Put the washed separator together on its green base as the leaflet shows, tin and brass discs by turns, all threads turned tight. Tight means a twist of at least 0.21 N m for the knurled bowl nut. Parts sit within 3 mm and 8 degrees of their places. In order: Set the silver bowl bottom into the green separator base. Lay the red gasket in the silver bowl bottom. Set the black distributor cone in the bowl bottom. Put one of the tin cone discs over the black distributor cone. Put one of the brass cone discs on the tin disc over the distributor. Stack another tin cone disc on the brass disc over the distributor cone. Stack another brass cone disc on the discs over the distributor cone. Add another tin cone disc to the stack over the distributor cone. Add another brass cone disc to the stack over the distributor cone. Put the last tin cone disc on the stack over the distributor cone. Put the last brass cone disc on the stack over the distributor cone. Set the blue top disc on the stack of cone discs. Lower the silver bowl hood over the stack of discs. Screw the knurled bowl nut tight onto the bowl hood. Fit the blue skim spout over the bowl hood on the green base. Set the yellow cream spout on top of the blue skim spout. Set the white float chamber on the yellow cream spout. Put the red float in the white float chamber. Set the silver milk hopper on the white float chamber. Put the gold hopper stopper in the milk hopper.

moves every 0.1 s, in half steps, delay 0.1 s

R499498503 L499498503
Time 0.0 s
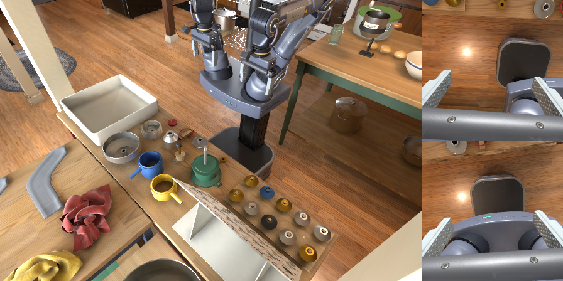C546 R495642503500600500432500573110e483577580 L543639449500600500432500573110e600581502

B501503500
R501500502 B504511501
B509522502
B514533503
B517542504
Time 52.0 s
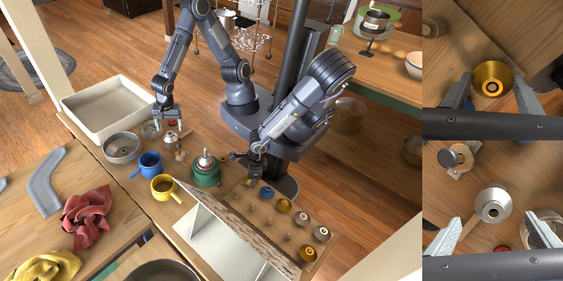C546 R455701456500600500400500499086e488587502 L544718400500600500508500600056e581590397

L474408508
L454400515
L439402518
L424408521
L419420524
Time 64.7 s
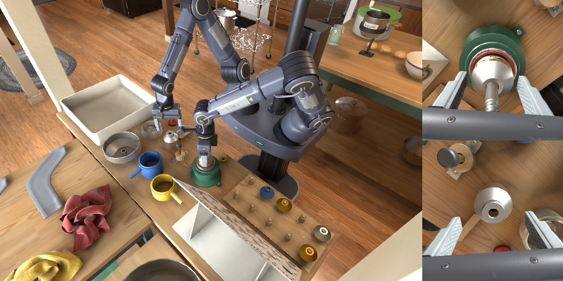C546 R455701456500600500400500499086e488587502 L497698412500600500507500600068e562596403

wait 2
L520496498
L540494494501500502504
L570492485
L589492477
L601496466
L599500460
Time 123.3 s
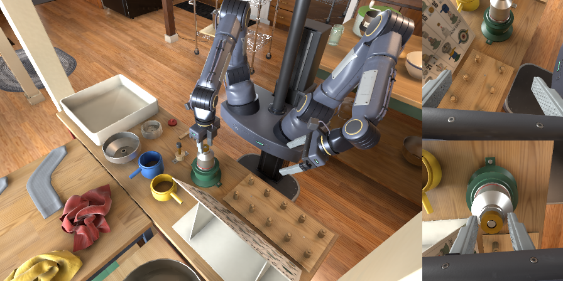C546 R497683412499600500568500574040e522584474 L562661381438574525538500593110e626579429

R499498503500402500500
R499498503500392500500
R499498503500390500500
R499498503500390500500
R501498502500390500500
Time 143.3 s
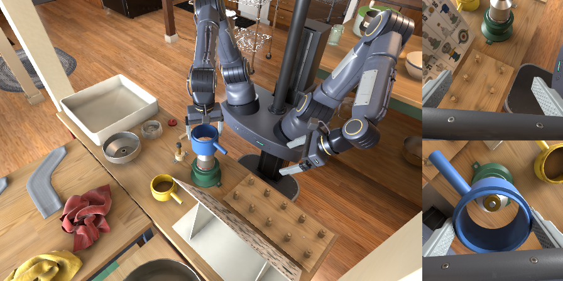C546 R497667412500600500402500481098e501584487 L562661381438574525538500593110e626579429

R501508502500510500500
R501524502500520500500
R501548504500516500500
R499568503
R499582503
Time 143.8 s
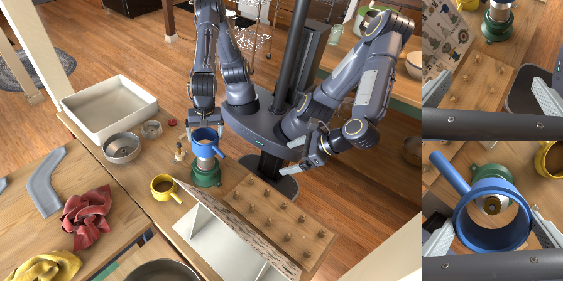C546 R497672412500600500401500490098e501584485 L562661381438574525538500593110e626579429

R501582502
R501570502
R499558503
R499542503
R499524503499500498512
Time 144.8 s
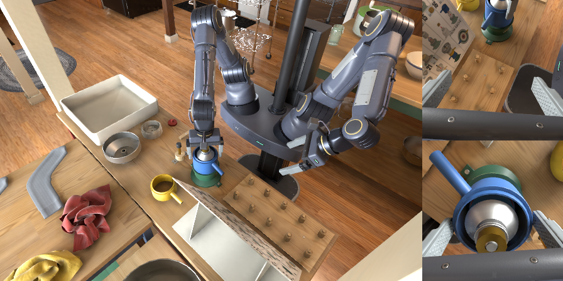C546 R497695412500600500400500490110e498590475 L562661381438574525538500593110e626579429

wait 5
R502498503
hold
hold
hold
R499500503498500501486
hold
hold
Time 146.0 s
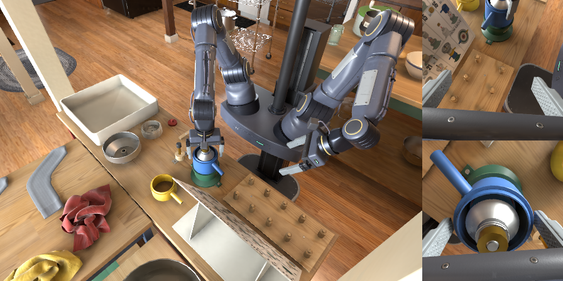C546 R497695412500600500400500490110e499590475 L562661381438574525538500593110e626579429

hold
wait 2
R501498502500496500500
R501498502500488500500
R501498502500484500500
hold
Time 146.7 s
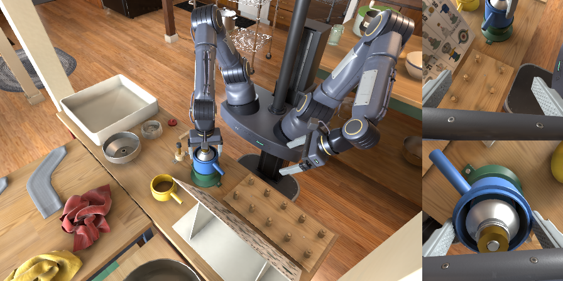C546 R497695412500600500401500487098e498590476 L562661381438574525538500593110e626579429

R499498503500498500512
hold
hold
hold
hold
hold
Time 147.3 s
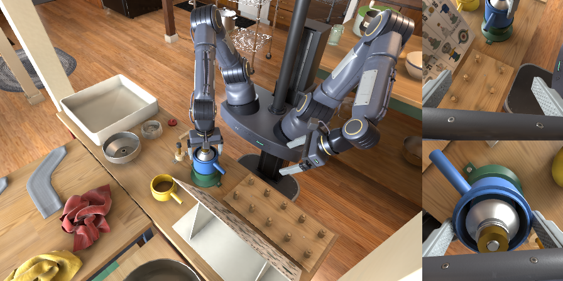C546 R497695412500600500402500483109e498590476 L562661381438574525538500593110e626579429

hold
hold
R502480499
R501458494
R498436487500506500500
R491430480500518500500
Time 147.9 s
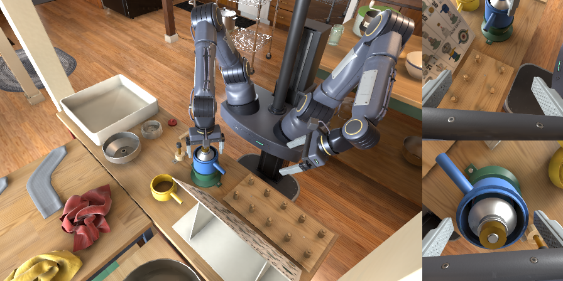C546 R497690411500600500401500483110e498589477 L562661381438574525538500593110e626579429

R481450472500542500500
R467480467500566500500
R455516463500582500500
R445540460500590500500
R439556462500594500500
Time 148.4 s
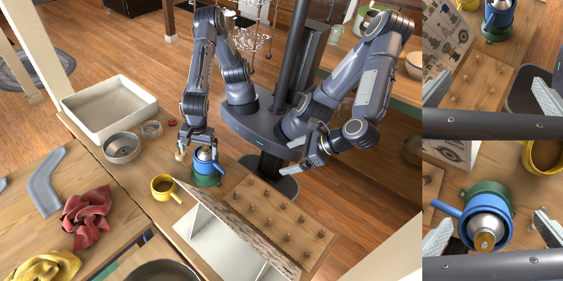C546 R489684403500600500406500534110e501590474 L562661381438574525538500593110e626579429

R440560466500594500500
R439562472498594501500
R440562476498594501500
R437558480498592501500
R435550484500586500500
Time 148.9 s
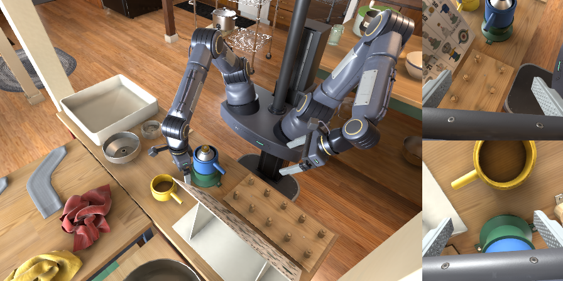C546 R473700394500600500463500593110e499601459 L562661381438574525538500593110e626579429

R447534490500568500500
R465520495500546500500
R483508500498522501500
hold
hold
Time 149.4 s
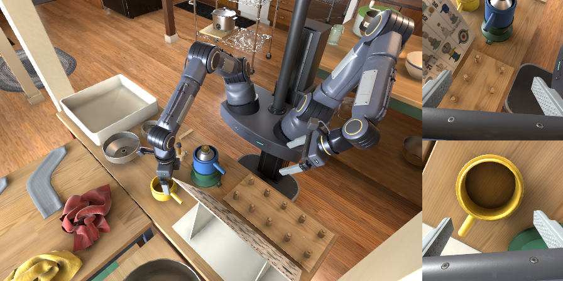C546 R463707392500600500507500600110e497610452 L562661381438574525538500593110e626579429

hold
R494502502
R484508501
R477514502
R473520504
R472532505
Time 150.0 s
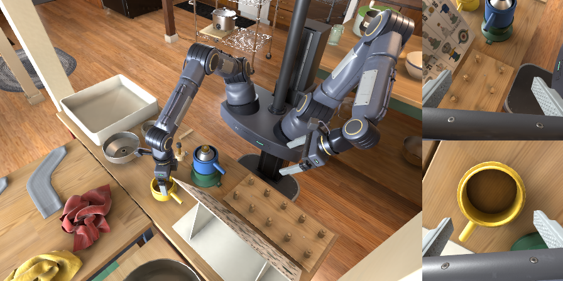C546 R461709392500600500507500600110e495612451 L562661381438574525538500593110e626579429

R472542505
R481536504
R492522503500500500487
R501510502
hold
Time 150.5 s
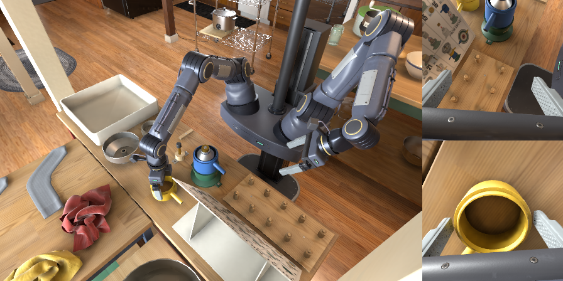C546 R455717392500600500507500600110e491618449 L562661381438574525538500593110e626579429

hold
hold
R499498503500500500497
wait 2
R501494502
R501478502
R498458501
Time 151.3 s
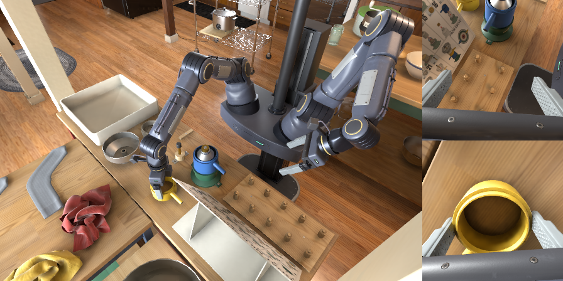C546 R455718392500600501507499600098e491619449 L562661381438574525538500593110e626579429

R498436501498498501500
R501420502498494501500
R505422504500482500500
R508428504500466500500
R512434506500446500500
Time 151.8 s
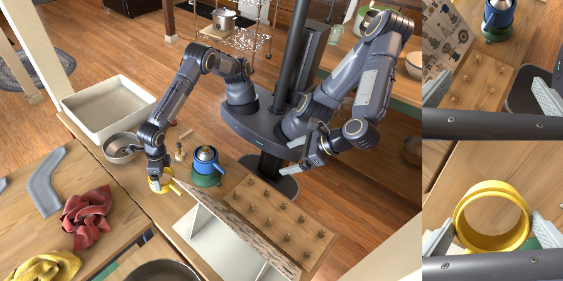C546 R455702392500600500501500600098e493611453 L562661381438574525538500593110e626579429

R516436509500428500500
R521438510500414500500
R525440512500412500500
R531442513500406500500
R536444517500406500500
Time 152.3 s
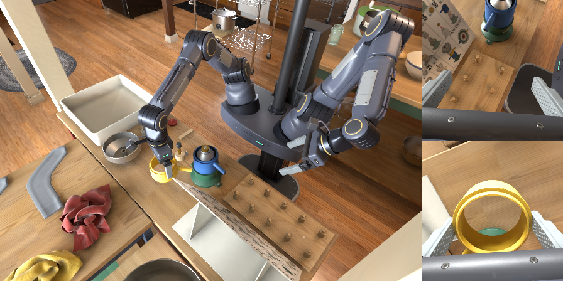C546 R460686394500600500441500581098e493603461 L562661381438574525538500593110e626579429

R539450517500408500500
R544452521502406499500
R546460521502408499500
R550464523500404500500
R554470526500406500500
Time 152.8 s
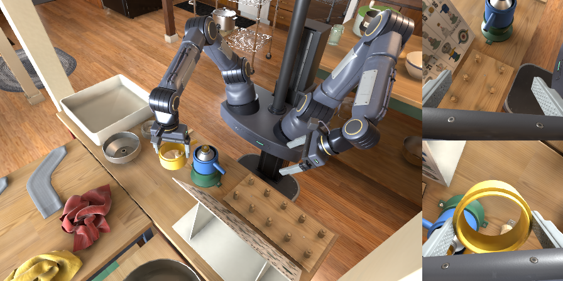C546 R470673398500600500400500510098e494595470 L562661381438574525538500593110e626579429

R557476529500406500500
R557484529500408500500
R556490532500408500500
R557498533500408500500
R556506534500410500500
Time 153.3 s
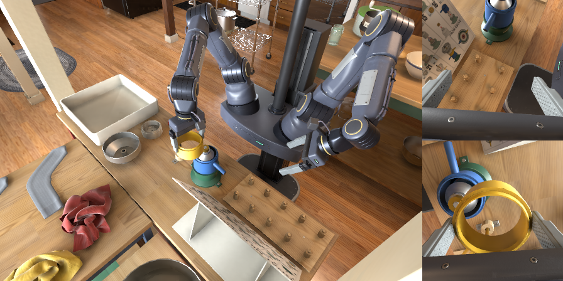C546 R485668405500600500427499432098e494590480 L562661381438574525538500593110e626579429

R548512530502420499500
R540514526502434499500
R528512519499456498500
R517508515499474498500
R507504510500488500500
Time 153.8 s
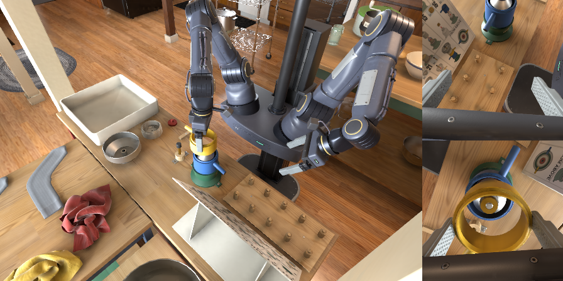C546 R496671411500600500483500401098e493588486 L562661381438574525538500593110e626579429

hold
hold
hold
R501508502
R503520501
R501540502
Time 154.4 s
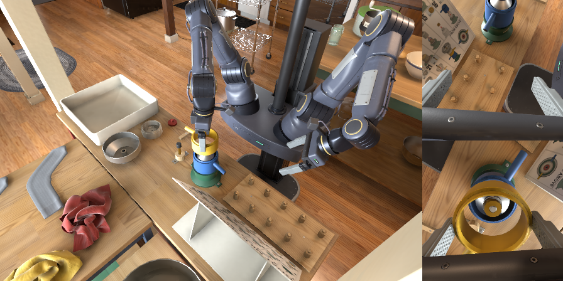C546 R497672412500600500489500401098e493588486 L562661381438574525538500593110e626579429

R499554503
R501548504
R502532503500500500511
R501514502
hold
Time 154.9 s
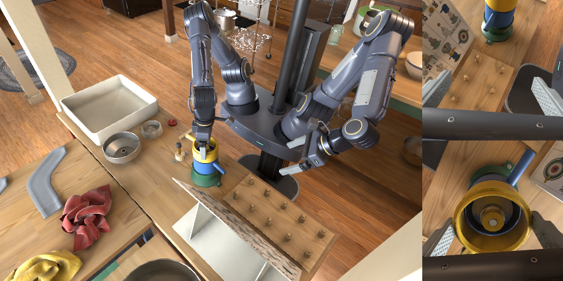C546 R497683412500600500488500401098e492590482 L562661381438574525538500593110e626579429

hold
R499498503
hold
hold
hold
R486484505
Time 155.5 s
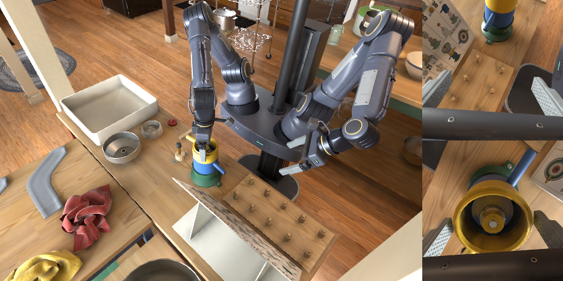C546 R497684412500600500488500401109e491590482 L562661381438574525538500593110e626579429

R468468510
R440456522500504500500
R420454536500508500500
R408466554500520500500
R408486567500534500500
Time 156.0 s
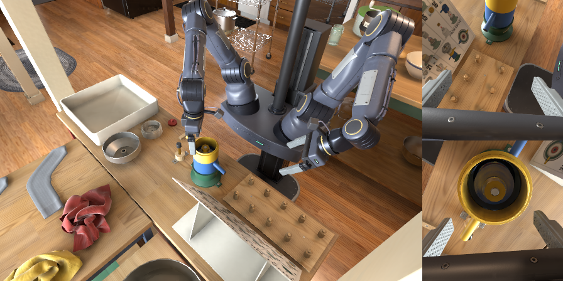C546 R486676416500600500486500401109e490589489 L562661381438574525538500593110e626579429

R413510575500546500500
R420526578500554500500
R425538581500556500500
R429546583500558500500
R435552582501556502500
